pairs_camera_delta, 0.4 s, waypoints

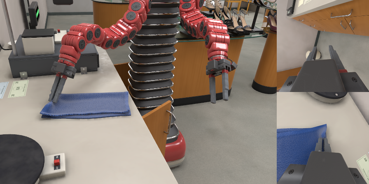R -319 27 870, -28 94 -18, -96 -28 5, 5. L 283 23 809, -8 94 -34, -57 24 79, 39. Camera 501, 4 -87 -49

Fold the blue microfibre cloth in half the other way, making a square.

R: position x=+6 y=-12 z=-8 rotation rx=-1.2 ry=-2.8 rz=+7.5 grip=-5 | L: position x=+0 y=+0 z=+0
